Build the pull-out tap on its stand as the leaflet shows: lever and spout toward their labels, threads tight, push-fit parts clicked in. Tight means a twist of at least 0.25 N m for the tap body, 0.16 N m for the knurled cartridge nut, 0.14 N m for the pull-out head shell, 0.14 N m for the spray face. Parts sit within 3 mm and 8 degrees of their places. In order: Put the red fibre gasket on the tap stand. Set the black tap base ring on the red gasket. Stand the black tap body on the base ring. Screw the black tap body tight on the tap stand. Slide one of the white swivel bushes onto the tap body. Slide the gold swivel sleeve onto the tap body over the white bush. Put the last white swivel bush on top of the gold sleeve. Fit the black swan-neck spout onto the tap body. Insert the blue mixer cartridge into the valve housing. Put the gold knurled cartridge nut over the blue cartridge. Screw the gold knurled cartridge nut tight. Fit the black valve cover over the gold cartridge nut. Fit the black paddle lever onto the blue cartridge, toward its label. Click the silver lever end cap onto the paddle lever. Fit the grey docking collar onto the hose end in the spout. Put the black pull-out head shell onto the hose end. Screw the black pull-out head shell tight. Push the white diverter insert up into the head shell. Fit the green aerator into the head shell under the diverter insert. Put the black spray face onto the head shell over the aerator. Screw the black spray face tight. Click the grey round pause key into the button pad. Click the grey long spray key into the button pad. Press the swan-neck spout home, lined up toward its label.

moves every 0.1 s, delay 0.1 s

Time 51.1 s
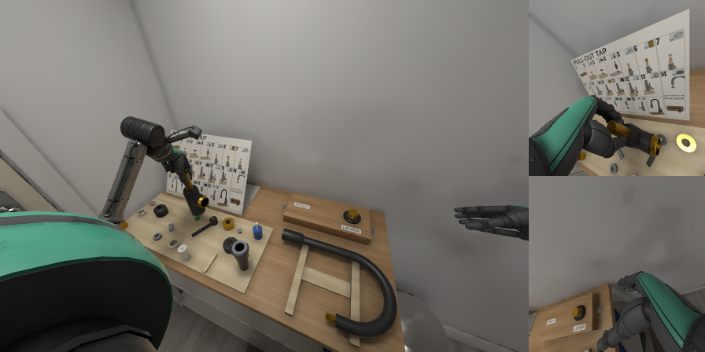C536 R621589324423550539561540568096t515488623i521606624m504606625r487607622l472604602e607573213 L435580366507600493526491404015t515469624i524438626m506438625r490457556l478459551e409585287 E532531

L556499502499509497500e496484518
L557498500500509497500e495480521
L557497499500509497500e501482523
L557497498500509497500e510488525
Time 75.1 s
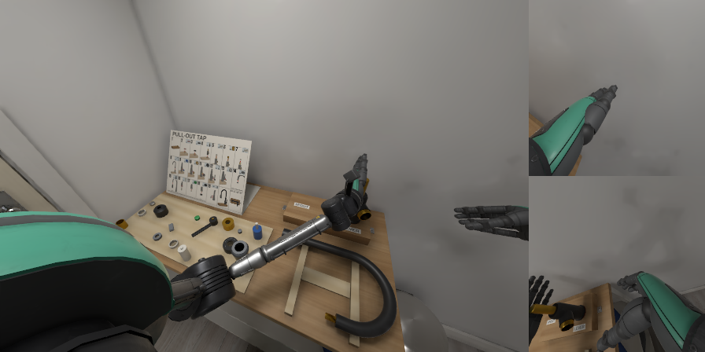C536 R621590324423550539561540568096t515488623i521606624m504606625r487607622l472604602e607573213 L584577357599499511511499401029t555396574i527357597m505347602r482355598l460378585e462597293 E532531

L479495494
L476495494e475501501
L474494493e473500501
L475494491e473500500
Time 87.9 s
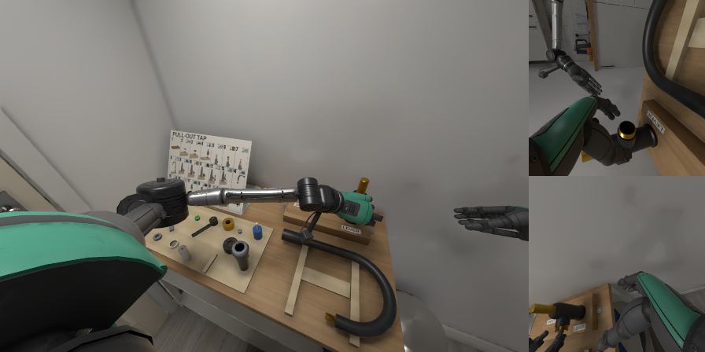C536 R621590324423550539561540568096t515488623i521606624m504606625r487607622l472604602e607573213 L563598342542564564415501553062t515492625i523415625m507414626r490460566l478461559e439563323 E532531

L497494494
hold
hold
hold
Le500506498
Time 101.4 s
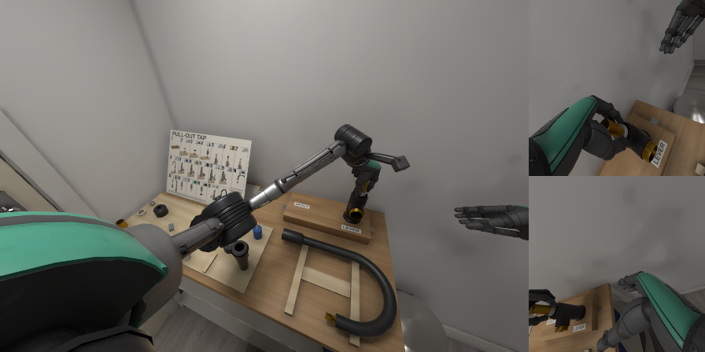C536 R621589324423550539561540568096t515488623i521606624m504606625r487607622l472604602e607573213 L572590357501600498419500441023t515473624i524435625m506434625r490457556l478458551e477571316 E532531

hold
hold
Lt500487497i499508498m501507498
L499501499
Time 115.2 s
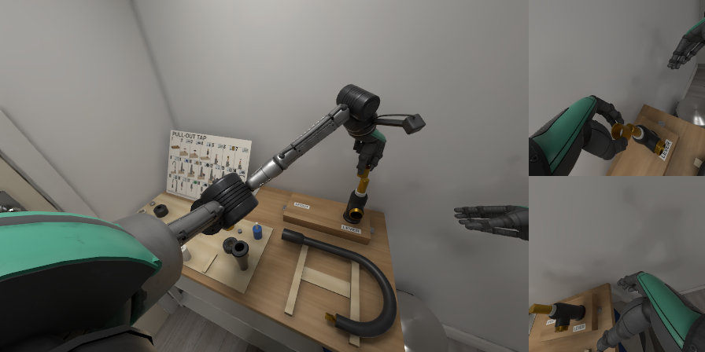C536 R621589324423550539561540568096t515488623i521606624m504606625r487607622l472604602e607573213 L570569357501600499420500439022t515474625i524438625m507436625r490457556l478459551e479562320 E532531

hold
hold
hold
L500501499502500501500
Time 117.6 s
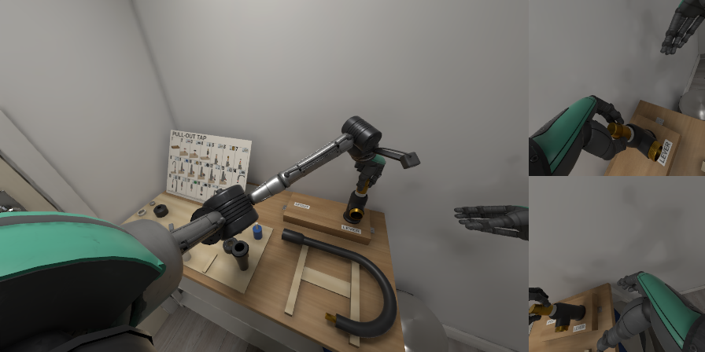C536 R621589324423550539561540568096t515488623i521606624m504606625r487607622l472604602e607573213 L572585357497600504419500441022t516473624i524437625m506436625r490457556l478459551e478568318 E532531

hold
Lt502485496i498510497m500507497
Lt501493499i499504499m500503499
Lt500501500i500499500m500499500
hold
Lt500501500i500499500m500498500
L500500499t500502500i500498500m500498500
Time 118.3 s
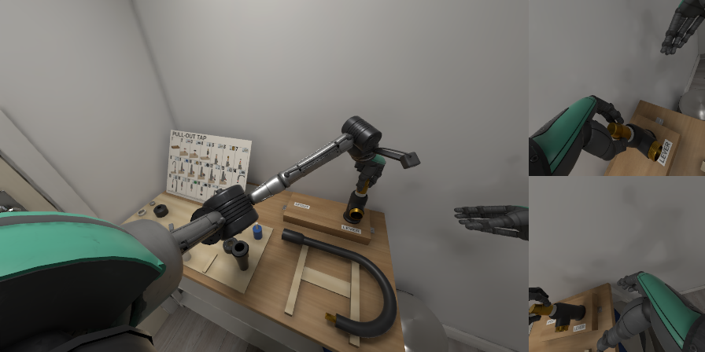C536 R621589324423550539561540568096t515488623i521606624m504606625r487607622l472604602e607573213 L572585357497600504419500441025t516475624i524435626m506434625r490457556l478459551e478568318 E532531

Lt500504500i500496500m500496500
Lt500509500i500489500m500491500r500502504l500500503
Lt500507500i500489500m500491500r500501503l500501503
Lr500502506l501502506
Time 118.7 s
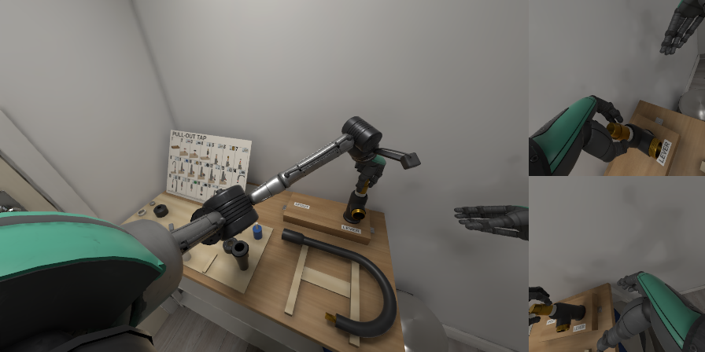C536 R621589324423550539561540568096t515488623i521606624m504606625r487607622l472604602e607573213 L572585357497600504419500441035t516479624i524430626m506429625r490458557l478459552e478568318 E532531

Lr500501504l500501503
Ll500500503
Lr500500502l500500502
Lr500500502
L500498500r500500502
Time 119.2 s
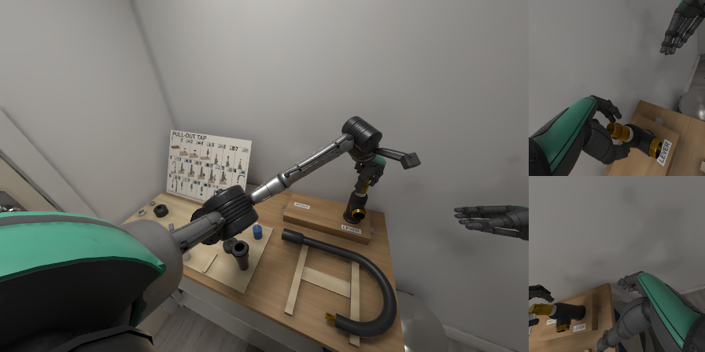C536 R621589324423550539561540568096t515488623i521606624m504606625r487607622l472604602e607573213 L572585357497600504419500441046t515484624i524422626m506423625r490460564l478460558e478568318 E532531

L498491500r500500502l501500501
L496480501500499499500r500500502
L486475504499496498500
L474477507498492496500l500501501
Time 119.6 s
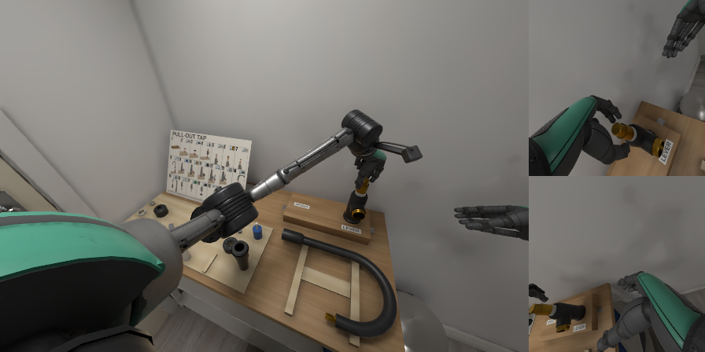C536 R621589324423550539561540568096t515488623i521606624m504606625r487607622l472604602e607573213 L571580357498600504420501440046t515484624i524422626m506423625r490460566l479460559e478567318 E532531

L460489510497488495500
L450500513496485494500
L443510514495484493500e450519499
L439514514494483494500
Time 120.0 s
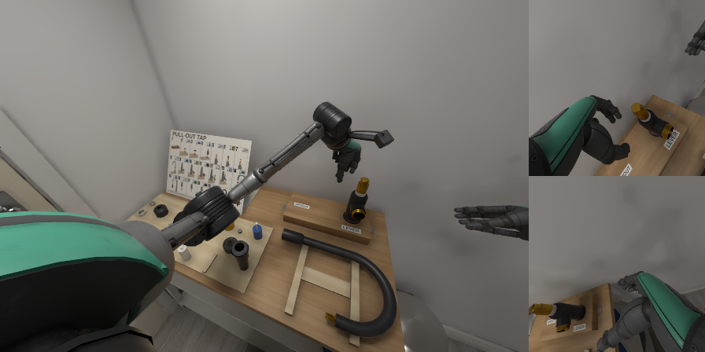C536 R621589324423550539561540568096t515488623i521606624m504606625r487607622l472604602e607573213 L554576362506600500432504427046t515484624i524422626m506422625r490460566l479461560e467570320 E532531

L437516513494482495500
L437516511495482496500
L436516511495482497500
L436515510495482498500
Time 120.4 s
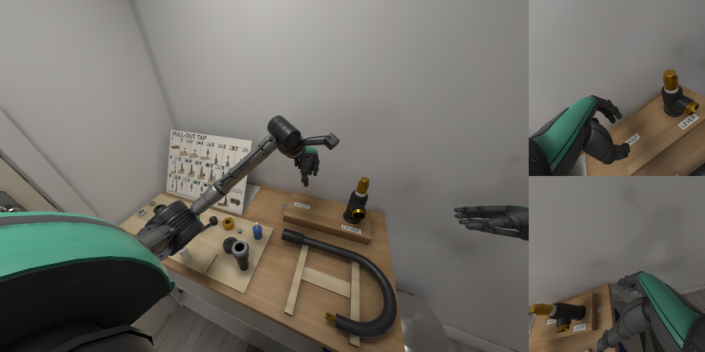C536 R621589324423550539561540568096t515488623i521606624m504606625r487607622l472604602e607573213 L529583367515599495453503412046t515484624i524422626m506422625r490460566l479461560e445577316 E532531

L436515510495482499500
L437515509495482500500
L437515508495482501500
L437515508496482502500
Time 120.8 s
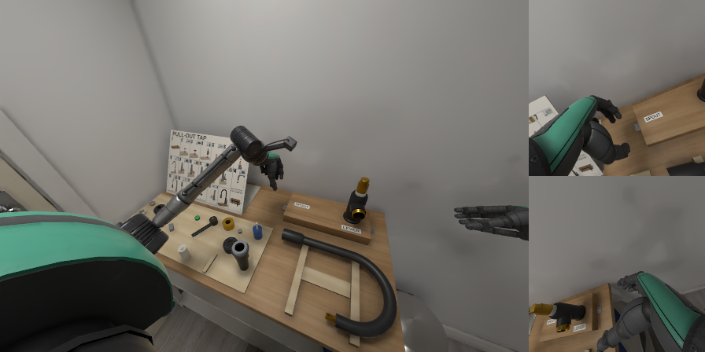C536 R621589324423550539561540568096t515488623i521606624m504606625r487607622l472604602e607573213 L503589370519598493477497403046t515484624i524422626m506422625r490460566l479461560e426579309 E532531

L436514507496482502500
L436514507496482502500
L436514507497482502500
L436515507497482503500
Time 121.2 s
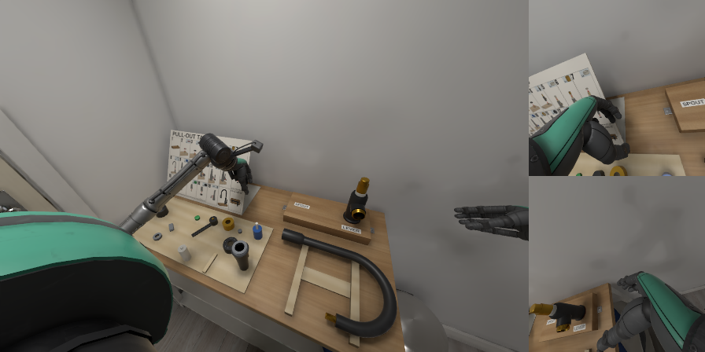C536 R621589324423550539561540568096t515488623i521606624m504606625r487607622l472604602e607573213 L473595374519598493506491401046t515484624i524422626m506422625r490460566l479461560e408577297 E532531

L436515506497481503500
L436514505497481503500
L436514505498481503500
L436514505498481504500
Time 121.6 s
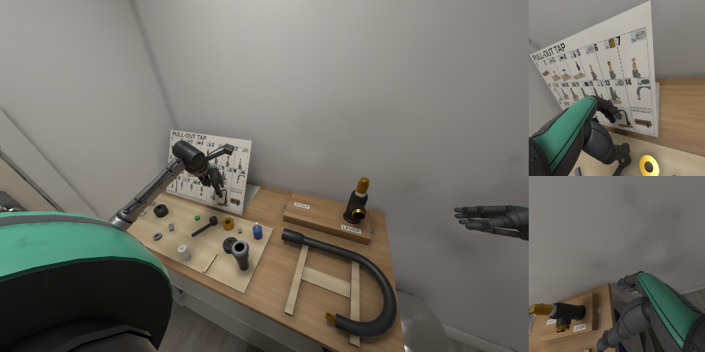C536 R621589324423550539561540568096t515488623i521606624m504606625r487607622l472604602e607573213 L450600376518598494529489405046t515484624i524422626m506422625r490460566l479461560e403578289 E532531

L436514504498481504500
L435514503499481504500
L435514503499481504500
L435514502499481504500e495499491
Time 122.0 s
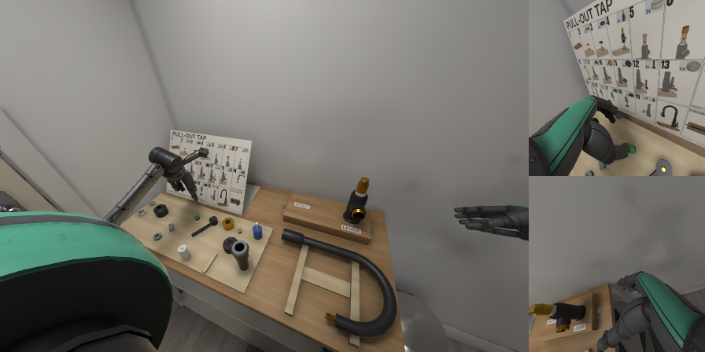C536 R621589324423550539561540568096t515488623i521606624m504606625r487607622l472604602e607573213 L424606378515599496554489417046t515484624i524422626m506422625r490460566l479461560e401579282 E532531

L435512502499481505500e495497494
L435511501500481505500e495496496
L436511501500481505500
L437511500500481505500
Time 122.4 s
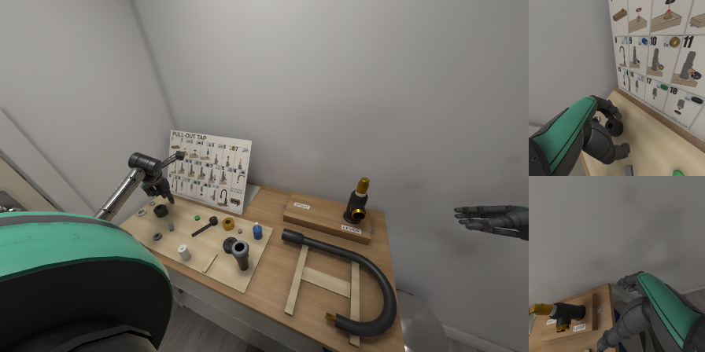C536 R621589324423550539561540568096t515488623i521606624m504606625r487607622l472604602e607573213 L394611378510600499577492437046t515484624i524422626m506422625r490460566l479461560e398578279 E532531

L441510500500483505500
L447511499500485504500
L456512499500487504500
L464514499500489504500
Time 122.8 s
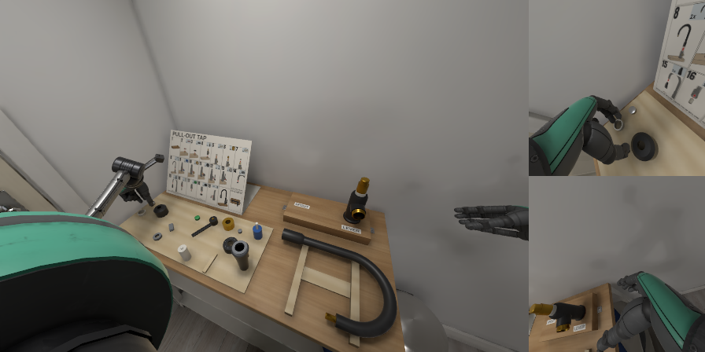C536 R621589324423550539561540568096t515488623i521606624m504606625r487607622l472604602e607573213 L374614378505600500588496453046t515484624i524422626m506422625r490460566l479461560e398577281 E532531

L474515499500492503500
L484517499500495502500
L492512499
hold
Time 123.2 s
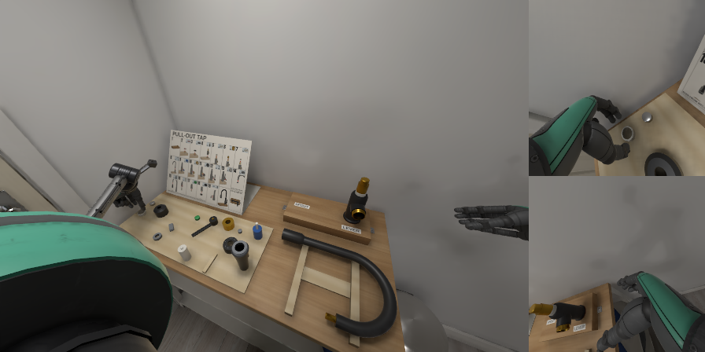C536 R621589324423550539561540568096t515488623i521606624m504606625r487607622l472604602e607573213 L364621378502600501593499462046t515484624i524422626m506422625r490460566l479461560e399576283 E532531

hold
hold
L501505500e499498500
L501510501
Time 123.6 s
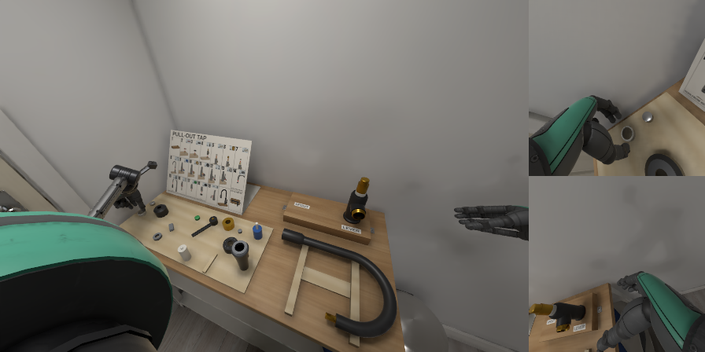C536 R621589324423550539561540568096t515488623i521606624m504606625r487607622l472604602e607573213 L364621378501600501593499462046t515484624i524422626m506422625r490460566l479461560e399577283 E532531

L501513501
L501513501
L501511500
L500509499
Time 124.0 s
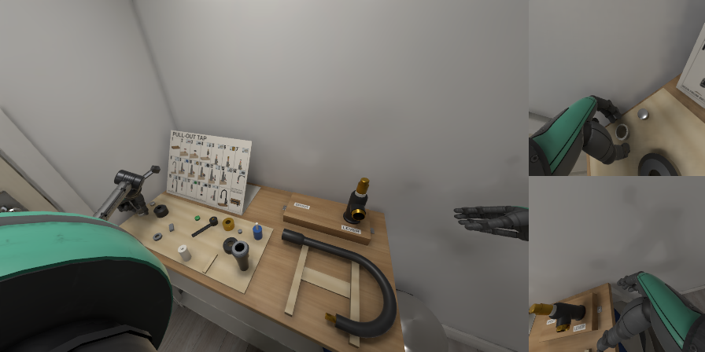C536 R621590324423550539561540568096t515488623i521606624m504606625r487607622l472604602e607573213 L365627379501600501593499462046t515484624i524422626m506422625r490460566l479461560e400577284 E532531

hold
L500501500
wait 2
Lt500495500i500506500m500505500
hold
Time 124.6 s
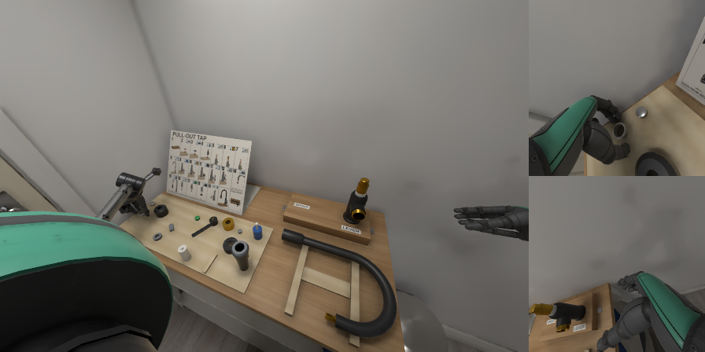C536 R621590324423550539561540568096t515488623i521606624m504606625r487607622l472604602e607573213 L365629379501600501593499462046t515484624i524423626m506423625r490460566l479461560e400578284 E532531

Lt499495500i500506500m500505500
Lt499496500i500506500m500505500
Lt500496500i500506500m500505500
Lt500496500i499506500m500505500
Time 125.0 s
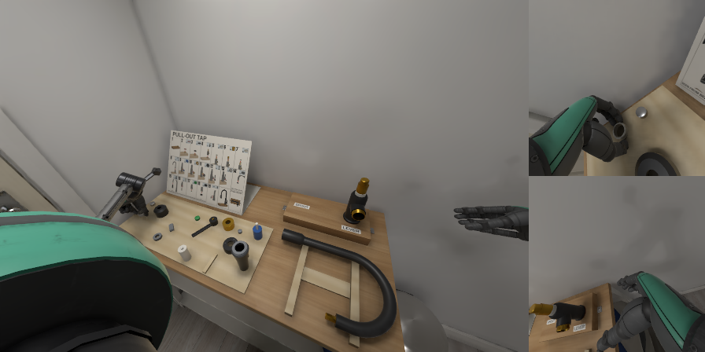C536 R621590324423550539561540568096t515488623i521606624m504606625r487607622l472604602e607573213 L365629379501600501593499462032t515478624i524431626m506430625r490460566l479461560e400578284 E532531

Lt500496500i499506500m500505500
Lt500498500i500504500m500505500
Lt500500499i500501500m500506500
Lt501493499i500504499m500502499l500500499
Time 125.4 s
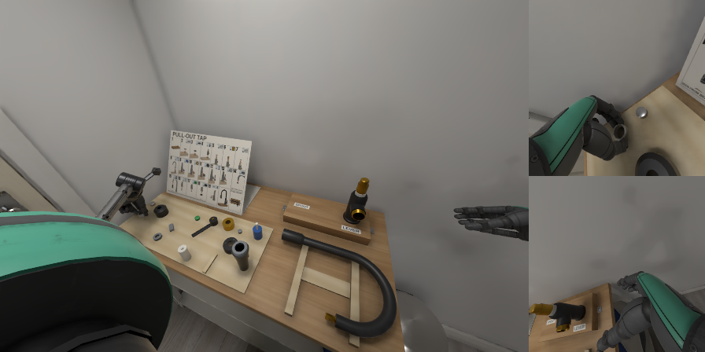C536 R621590324423550539561540568096t515488623i521606624m504606625r487607622l472604602e607573213 L365629379501600501593499462026t515477625i524436626m506435626r490460566l479461560e400578284 E532531

Lt501487497i499506498m500503498r500500497l501500498
Lt501486497l501500497
Li499506498m500505498r500500497
Li499507498r500500497l501500497
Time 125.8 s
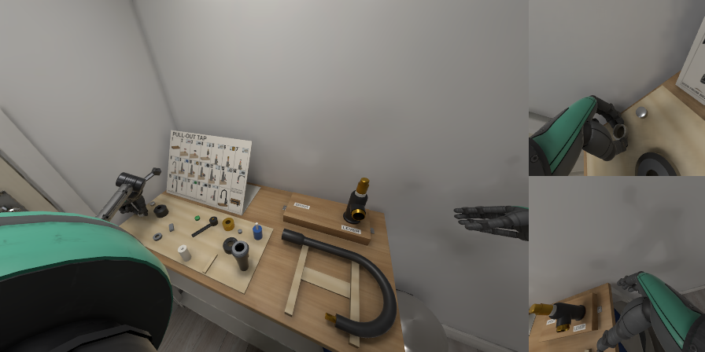C536 R621590324423550539561540568096t515488623i521606624m504606625r487607622l472604602e607573213 L365629379501600501593499462024t515474624i524436626m506435625r490460563l479461557e400578284 E532531

Lr500500497
Lr500500497l500500498
Lr500500497l500500498
Lm500506498l500499498
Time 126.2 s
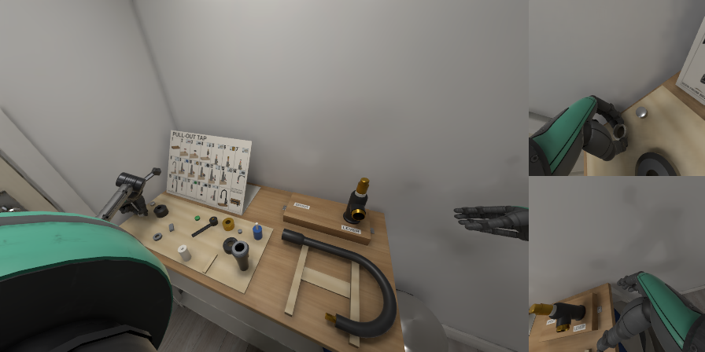C536 R621590324423550539561540568096t515488623i521606624m504606625r487607622l472604602e607573213 L365629379501600501593499462024t515474624i524436626m506435625r491460560l479461554e400578284 E532531

L500499500t501487497r500499498l500499498
L500498500i498508498
L500495500r499499498l500499499
L500493500
L502488500
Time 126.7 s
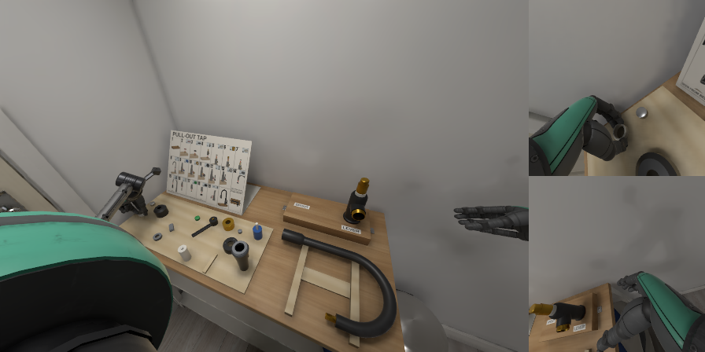C536 R621590324423550539561540568096t515488623i521606624m504606625r487607622l472604602e607573213 L365627379501600501593499462024t515475624i524436626m507435625r490459557l479460552e400577284 E532531

L505481500500502500500r500498499l500499499
L513475501499505500500t501486497
L524474502498508501500
L536475503497512501500
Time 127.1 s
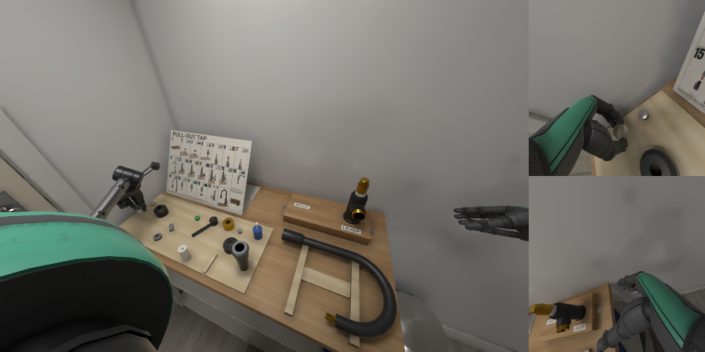C536 R621590324423550539561540568096t515488623i521606624m504606625r487607622l472604602e607573213 L369619379501600500591499458024t515475624i524436626m507435625r490457556l478459551e399576283 E532531

L546477503497516501500t501485496i499509497m499507497e496496498
L553479503497518501500t501484496e496496499
L559482502497520500500e498498501
L563485501498521500500e500499503
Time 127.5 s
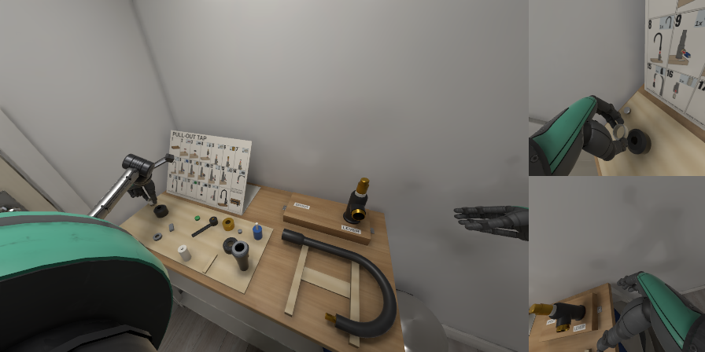C536 R621590324423550539561540568096t515488623i521606624m504606625r487607622l472604602e607573213 L385611380498600497581499441023t515475624i524437626m506436625r490457556l478459551e397575282 E532531

L564486500499521500500e501498505
L564488499499520499500e502497507
L564489498499520499500e503497510
L565490498500520499500e503497511
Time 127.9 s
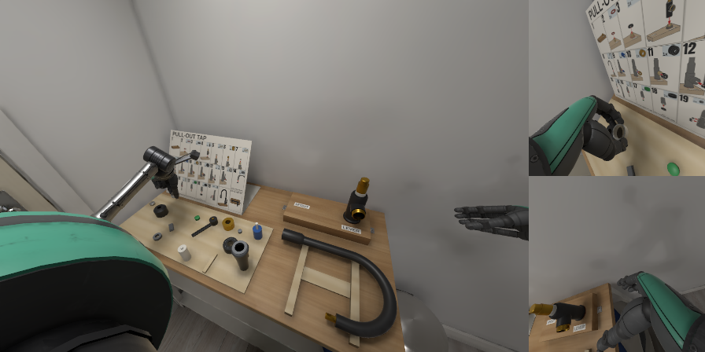C536 R621589324423550539561540568096t515488623i521606624m504606625r487607622l472604602e607573213 L411605380496600496560499420023t515474624i524437626m506436625r490457556l478459551e398574284 E532531

L565492497501520499500e504496513
L565492496501520498500e505496515
L565492496501519498500
L564492495502519499500
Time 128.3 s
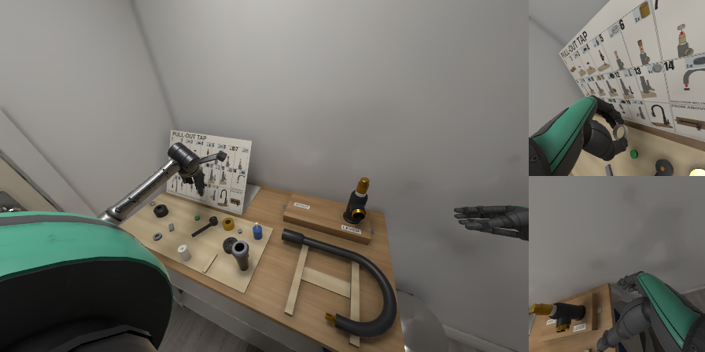C536 R621589324423550539561540568096t515488623i521606624m504606625r487607622l472604602e607573213 L441600378496600498532499405023t515474624i524437626m506436625r490457556l478459551e400572291 E532531

L564491494502519499500
L564491493502520498500
L564490493502519498500
L564489493502519498500
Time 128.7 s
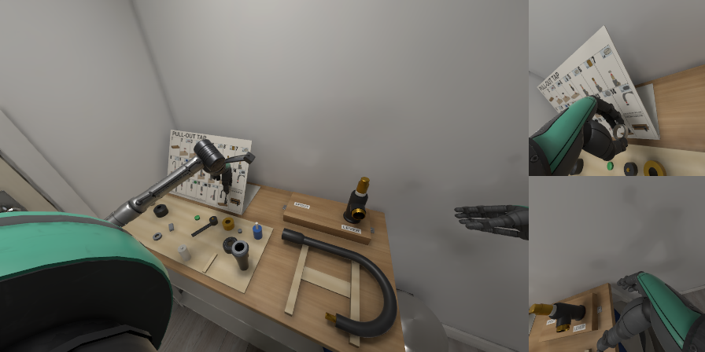C536 R621589324423550539561540568096t515488623i521606624m504606625r487607622l472604602e607573213 L464597376496600501509501400023t515474624i524437626m506436625r490457556l478459551e404571298 E532531

L564488492502519498500
L564487492502519498500
L563485491502519498500
L563484490502519498500
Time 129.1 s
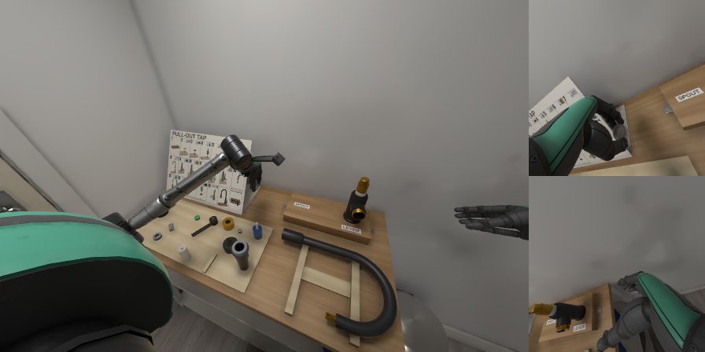C536 R621589324423550539561540568096t515488623i521606624m504606625r487607622l472604602e607573213 L490593373498600504482504402023t515474624i524437626m506436625r490457556l478459551e417575306 E532531

L562484489501518498500
L562483489501517499500
L562482489500517499500
L561481489500517499500
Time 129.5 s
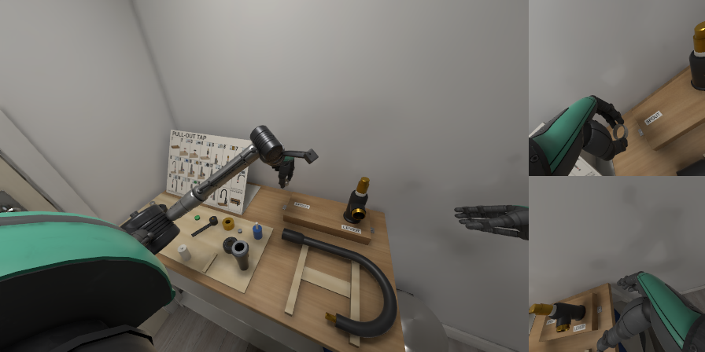C536 R621589324423550539561540568096t515488623i521606624m504606625r487607622l472604602e607573213 L519585368500600506454506411023t515474624i524437626m506436625r490457556l478459551e439576316 E532531

L560480488499516500500
L560480488499515500500
L559480488498515500500
L555483488498514500500
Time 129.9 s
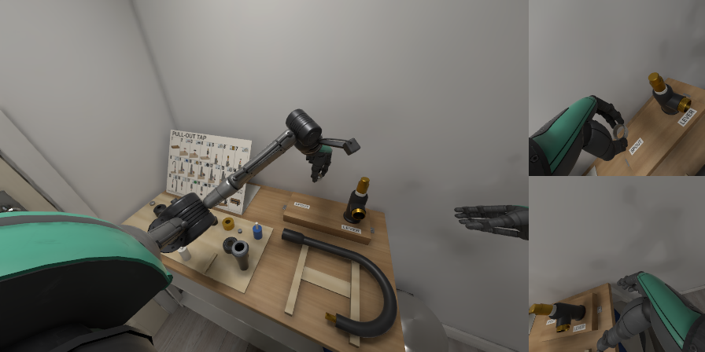C536 R621589324423550539561540568096t515488623i521606624m504606625r487607622l472604602e607573213 L541578364501600505437504422023t515474624i524437626m506436625r490457556l478459551e455573320 E532531

L549485489498512500500
L543489491498510500500
L537493493498509500500
L528500494498507500500
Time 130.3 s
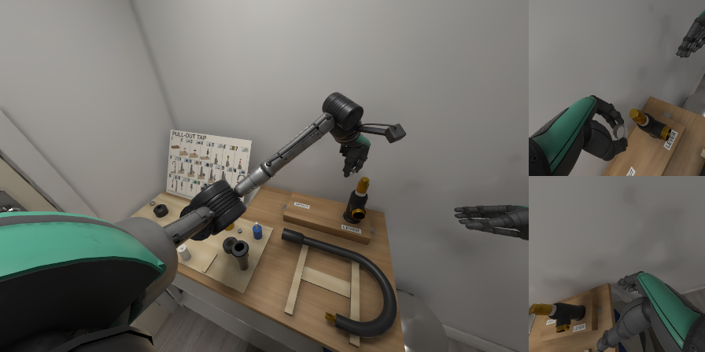C536 R621589324423550539561540568096t515488623i521606624m504606625r487607622l472604602e607573213 L562572359500600501424501435023t515474624i524437626m506436625r490457556l478459551e473566321 E532531

L519507496499504499500
L510509498500502499500
hold
L500501500
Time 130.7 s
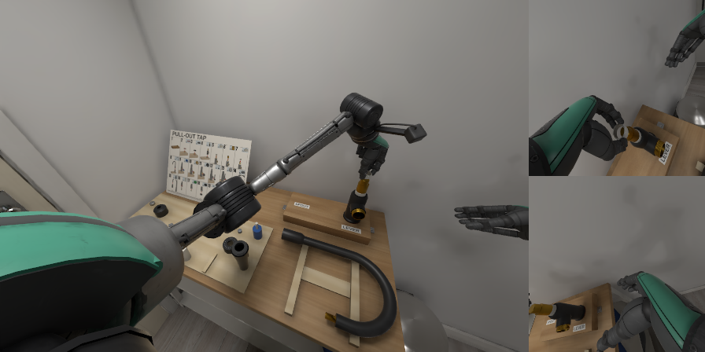C536 R621589324423550539561540568096t515488623i521606624m504606625r487607622l472604602e607573213 L572573357500600500419500441023t515474624i524437626m506436625r490457556l478459551e480564319 E532531

hold
hold
L500502501498500500500
L501504501497500500500
L502504501497500500500
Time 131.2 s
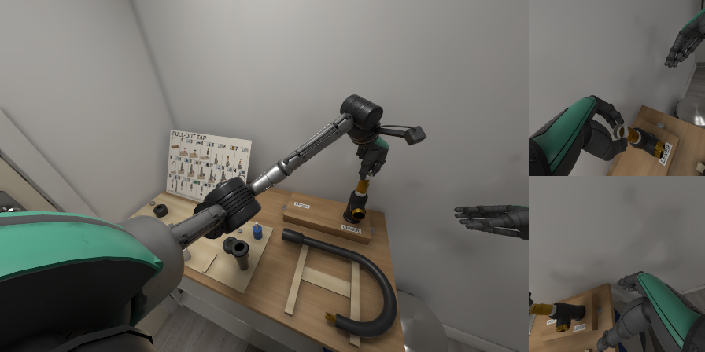C536 R621589324423550539561540568096t515488623i521606624m504606625r487607622l472604602e607573213 L572574357501600498419499441023t515474624i524437626m506436625r490457556l478459551e480564319 E532531

L501503500
L500503500
L500504500
L500504500
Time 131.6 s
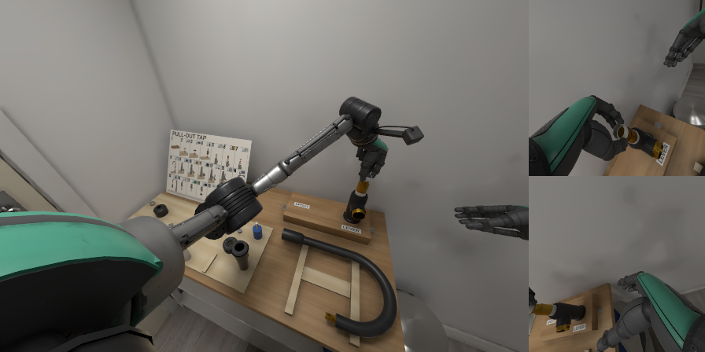C536 R621589324423550539561540568096t515488623i521606624m504606625r487607622l472604602e607573213 L572576357501600496419498441023t515474624i524437626m506436625r490457556l478459551e480564319 E532531

L500504500
L500506500
L500508500
L499507499
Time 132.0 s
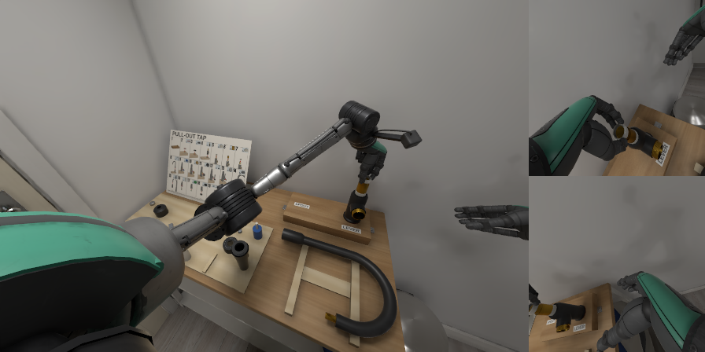C536 R621589324423550539561540568096t515488623i521606624m504606625r487607622l472604602e607573213 L572578358501600496419498441023t515474624i524437626m506436625r490457556l478459551e480565318 E532531

L499506499
hold
hold
L500501500
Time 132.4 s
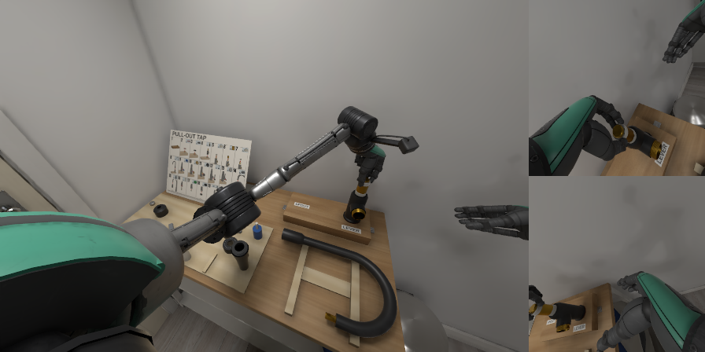C536 R621589324423550539561540568096t515488623i521606624m504606625r487607622l472604602e607573213 L572580357501600496419498441023t515475624i524437625m506436625r490457556l478459551e479566318 E532531

hold
Lt500484496m501506498
hold
Lt500488497i499507498m500504499
Lt500496499i499502499m499502499
Lt500501500i500499500m499500500
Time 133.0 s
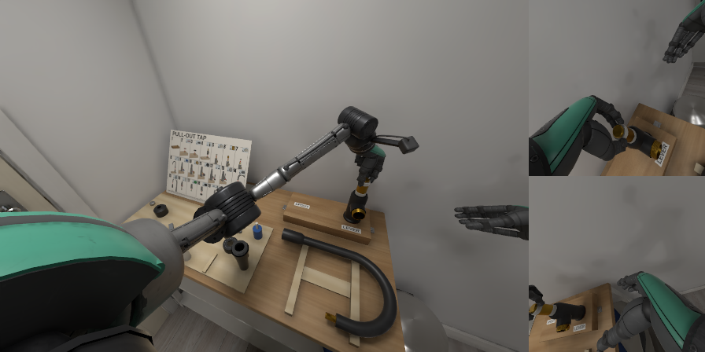C536 R621589324423550539561540568096t515488623i521606624m504606625r487607622l472604602e607573213 L572580357501600496419498441024t514475624i524436625m506435625r490457556l478459551e480566318 E532531

Li500499500m500499500
Lt500501500i500498500m500498500
Lt500502500i500498500m500497500
Lt501506500i500493500m500494500r500501501l500501501
Lt501509500i500488500m500490500r500501502l501503503
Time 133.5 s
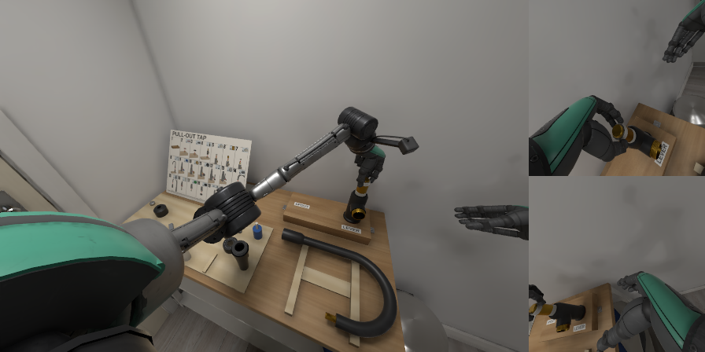C536 R621589324423550539561540568096t515488623i521606624m504606625r487607622l472604602e607573213 L572581357501600496419498441028t514477624i524434625m506433625r490457556l478459551e479566318 E532531

Lt500505500r500502506l501502505
Lr500501504
hold
Lr500502503l500500502
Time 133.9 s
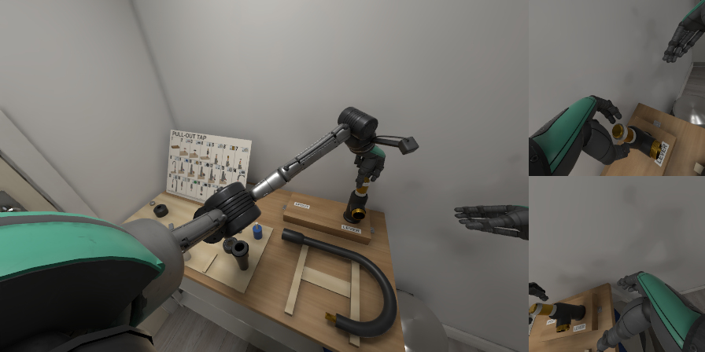C536 R621589324423550539561540568096t515488623i521606624m504606625r487607622l472604602e607573213 L572581357501600496419498441046t515484624i524422625m506423625r490459561l479461556e479566318 E532531

L500499500
Lr500501503l500500502
L500497500
L500492500l500500502
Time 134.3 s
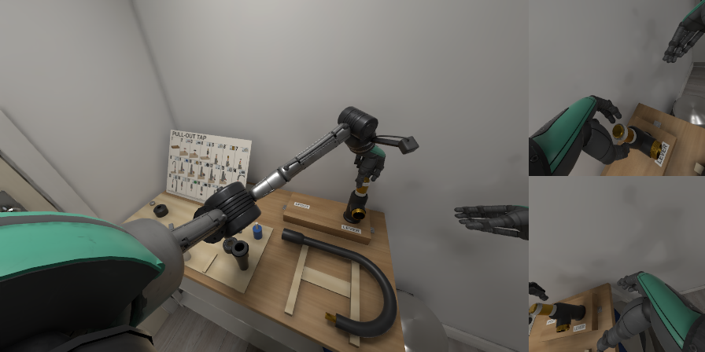C536 R621589324423550539561540568096t515488623i521606624m504606625r487607622l472604602e607573213 L572580358501600496419498441046t515484624i524422625m506423625r490461565l478461558e480566318 E532531

L500486500r500499501
L499483500
L499483499r500499501
L500488499
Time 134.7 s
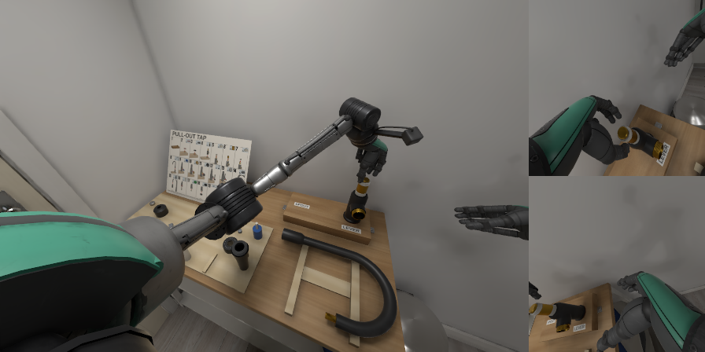C536 R621589324423550539561540568096t515488623i521606624m504606625r487607622l472604602e607573213 L572574358501600496419498441046t515484624i524422625m506423625r490460566l478461559e481563319 E532531

hold
hold
hold
Lt500501500i500499500m500499500
Lt500507501i499492501m500495501r500501505l501500501
